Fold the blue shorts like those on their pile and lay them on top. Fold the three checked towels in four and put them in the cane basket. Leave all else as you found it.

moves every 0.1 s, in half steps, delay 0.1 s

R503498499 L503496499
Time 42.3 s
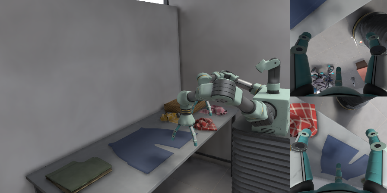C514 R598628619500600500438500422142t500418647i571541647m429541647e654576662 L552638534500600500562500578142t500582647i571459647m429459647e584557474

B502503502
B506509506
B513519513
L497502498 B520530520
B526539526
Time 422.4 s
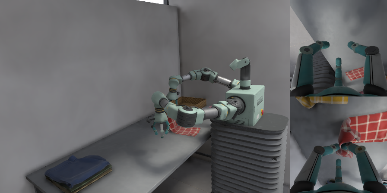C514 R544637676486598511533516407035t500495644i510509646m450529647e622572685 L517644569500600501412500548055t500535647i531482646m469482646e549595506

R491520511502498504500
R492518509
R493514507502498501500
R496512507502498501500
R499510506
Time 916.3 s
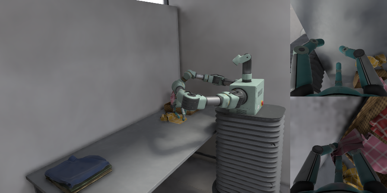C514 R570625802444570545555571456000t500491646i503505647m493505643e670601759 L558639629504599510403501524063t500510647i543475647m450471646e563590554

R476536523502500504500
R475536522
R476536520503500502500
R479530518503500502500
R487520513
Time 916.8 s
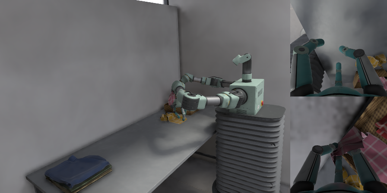C514 R565632807443569545554573457000t500491646i503505647m493505643e664605755 L557639629504599510403501524063t500510647i543475647m450471647e563590554

R493512507
R501504503
hold
hold
hold
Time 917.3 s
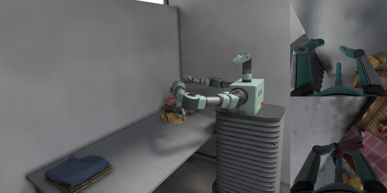C514 R563634808443568546553573458000t500491646i503505647m493505643e662605754 L557638629504599510403501524063t500510647i543475647m450471647e563590554

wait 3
R508496495
R514496492
R521494485498500499500
R528494482
R535494475495500497500
R541494472495500497500
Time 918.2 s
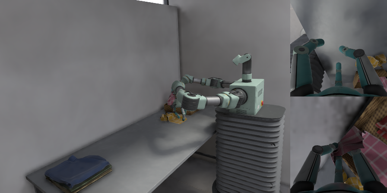C514 R566634806443568546554573457000t500491646i503505647m493505643e667606757 L558639629504599510403501524063t500510647i543475647m450471647e563590554

R545496467494500494500
R547496466494498494500
R546500465494498494500
R547504466493498493500
R546512465494500491500
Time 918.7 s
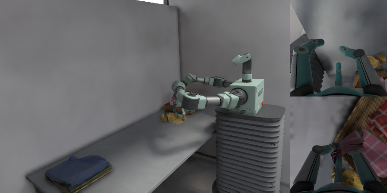C514 R575634799445572543556569455000t500491646i503505647m493505643e676606761 L558638629504599510403501524063t500510647i543475647m450471647e563590554

R546518465494500491500
R544522464494500491500
R545524467493500493500
R543526468493500493500
R540526471493500493500
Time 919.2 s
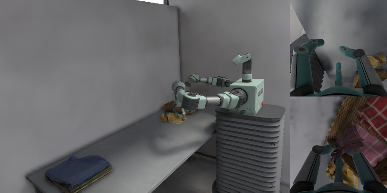C514 R583638792450577540560564452000t500491646i503505647m493505643e683607764 L558638629504599510403501524063t500510647i543475647m450471647e563590554

R539530472494500491500
R537532471494500491500
R536536473494500491500
R535536475494500491500
R532538475494500491500
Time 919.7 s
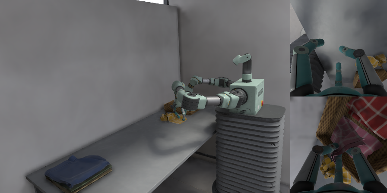C514 R591645787454581536563559450000t500491646i503505647m493505643e688609766 L558638629504599510403501524063t500510647i543475647m450471647e563590554

R529538476494500491500
R527536479493500493500
R522532483494500494500
R517524487496500495500
R513518491498500496500
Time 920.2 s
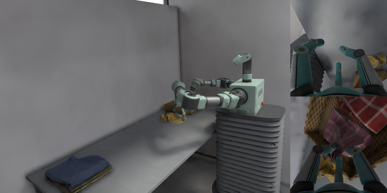C514 R596653782458585533566553447000t500491646i503505647m493505643e691612766 L558638629504599510403501524063t500510647i543475647m450471647e563590554

R508510495
hold
R504500498
hold
hold
hold
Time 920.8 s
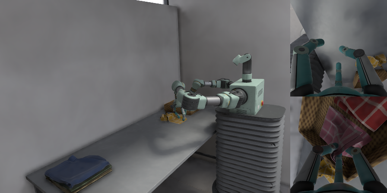C514 R597655781459585532567552447000t500491646i503505647m493505643e691612766 L558638629504599510403501524063t500510647i543475647m450471647e563590554

R503500499
R506504499
R508506498498500499500
R509508496
R510510495
R510510495
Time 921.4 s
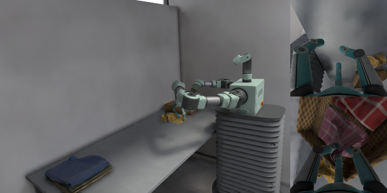C514 R598657781460586532567551446000t500491646i503505647m493505643e692613766 L558638629504599510403501524063t500510647i543475647m450471647e563590554

R510510495498500499500
R509510496
R509510496
R509512496
R510510495499500497500
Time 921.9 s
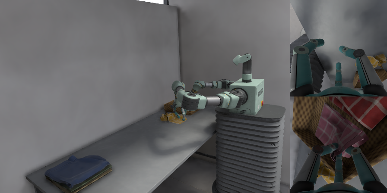C514 R600659780460586531567550446000t500491646i503505647m493505643e693614767 L558638629504599510403501524063t500510647i543475647m450471647e563590554

R509510494
R509510494
R508510495
R509510496498500499500
R509510496
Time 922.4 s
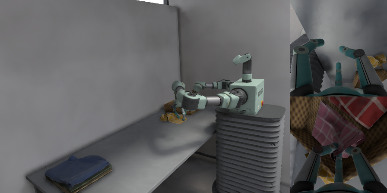C514 R601662779461587531568549446000t500491645i503505647m493505643e694615767 L558638629504599510403501524063t500510647i543475647m450471647e563590554

R509510496
R509510496498500499500
hold
hold
hold
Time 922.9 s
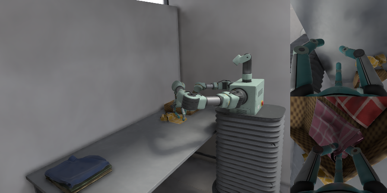C514 R602664779462588530568548445000t500491646i503505647m493505643e695616767 L558638629504599510403501524063t500510647i543475647m450471647e563590554

hold
Rt500525483i469478467m526484478
Rt500494498i500497497m496501503
Rt500484500i507501500
Rt500483501
Rt500478502
Rt500477501
hold
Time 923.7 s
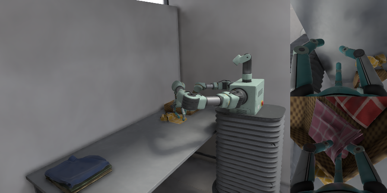C514 R602664779462588530568548445020t500468647i509506646m490506646e695616767 L558638629504599510403501524063t500510647i543475647m450471646e563590554

Ri501500500
hold
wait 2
R505492496
R508488495
R511478493
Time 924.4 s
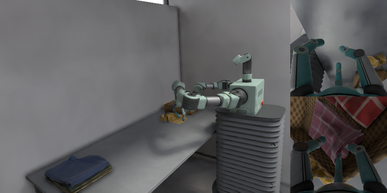C514 R602664779462588530569548445030t500455646i510506647m490506646e695616767 L558638629504599510403501524063t500510647i543475647m450471647e563590554

R514472490
R515466488499500497500
R515462488
R515460488
R515460488
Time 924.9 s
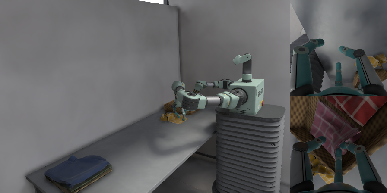C514 R605658777463588530569547445030t500455646i510506647m490506646e697612767 L558638629504599510403501524063t500510647i543475647m450471647e563590554

R514458490498500499500
R514458490
R513458491
R513458491
R511460493
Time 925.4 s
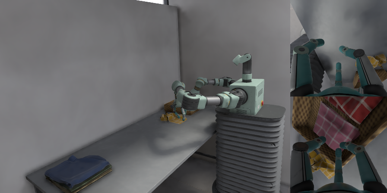C514 R607651775463588529569547445030t500455646i510506647m490506646e698608768 L558638629504599510403501524063t500510647i543475647m450471647e563590554

R511460493498500499500
R509468494
R508474495
R504484498
hold
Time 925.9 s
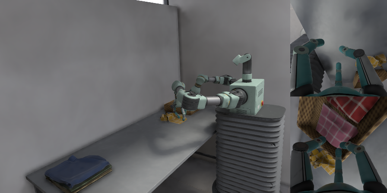C514 R608644774464589528569546445030t500455646i510506647m490506646e698604768 L558638629504599510403501524063t500510647i543475647m450471647e563590554

hold
hold
L502496508502498501500t500512500i497502499m504502500
L501496517t500520500i490506500m511506500
L499494528503494502500i490506500
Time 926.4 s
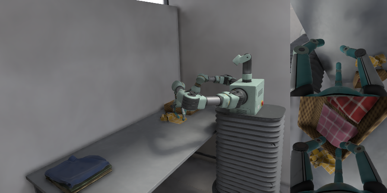C514 R608644774464589528569546445030t500455646i510506647m490506646e698604768 L558638630503599510403501524064t500521647i540477647m454473647e563590555

L497494538503492502500i490506500m510506500
L497494550505490503500i490506500m510506500
L496494559507490504500i495503500m510506500
L497492569508488505500i496503500m510506500
L494492577510486504500t500497499i496502499m503502500
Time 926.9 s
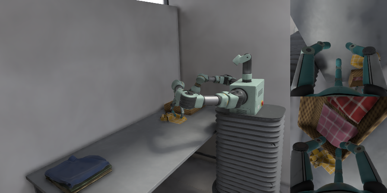C514 R608644774464589528569546445030t500455646i510506647m490506646e698604768 L556638640500599514402498518049t500530647i528484647m469482647e560589562

L495492587511484505500t500491497i488506496m508504497
L494492593511482505500t500501500i499500500m503502500
L493492597510482506500
L494492600510480506500
L494494600512480507500
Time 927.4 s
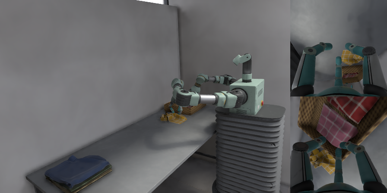C514 R608644774464589528569546445030t500455646i510506647m490506646e698604768 L554637659495598520400494505043t500530647i525485646m473485646e556588577

L494496600513480506500
L492496599513482506500
L493496597513482506500
L493496597512482507500
L493498597512480507500
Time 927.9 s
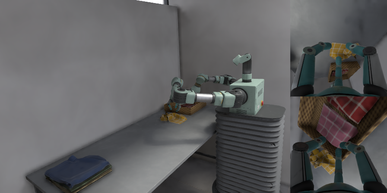C514 R608644774464589528569546445030t500455646i510506647m490506646e698604768 L552636679488596527401490491044t500530647i525485647m474485647e555589594

L493498597512482507500
L493498597513482506500
L493498597513482506500
R502496497 L493500597514482504500
L493502597517482503500
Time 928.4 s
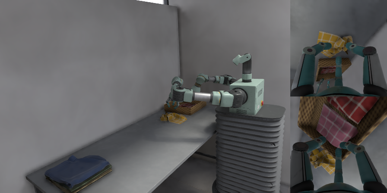C514 R609644774464589528569546445030t500455646i510506647m490506646e698604768 L551636700481593532403488478044t500530647i525485647m474485647e556590611

L492506599518484502500
L494510600521484501500
L494514600521484501500
L495518598521484501500
L495524598518484502500
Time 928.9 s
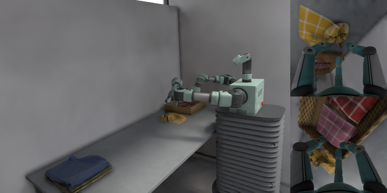C514 R609644774464589528569546444030t500455646i510506647m490506646e698604768 L549639721476588541407491465044t500530647i525485647m474485647e560596626

L494526596518484502500
L494530593520484503500
L491532589520484503500
L491534586520486503500
L491536579516488501500
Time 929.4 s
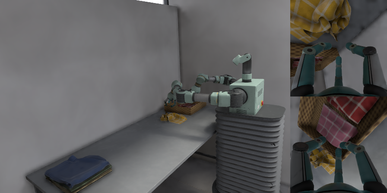C514 R609644774464589528569546444030t500455646i510506647m490506646e698604768 L547645740470582548411495455044t500530647i525485647m474485647e567603641

L490536569513490499500
L490540557508492498500
L489542547506492499500
L492540540504494498500
L493536531
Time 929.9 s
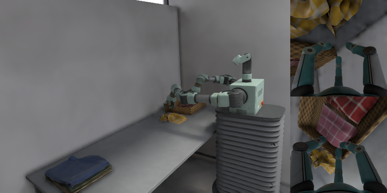C514 R609644774464589528569546444030t500455646i510506647m490506646e698604768 L545654753469580551414499449044t500530647i525485647m474485647e576609653

L495530523
L497524517501498498500
hold
hold
hold
